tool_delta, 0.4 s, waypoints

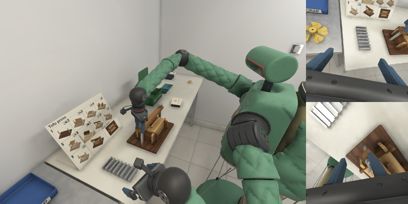R -76 566 688, 1 100 0, -55 0 84, 53. L -55 521 347, -52 67 54, 67 -8 74, 110. Base. Camera 753, 0 50 87, 100 0 0

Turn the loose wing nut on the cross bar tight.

R451513501500501487501 L501502500500500500500 B500499500
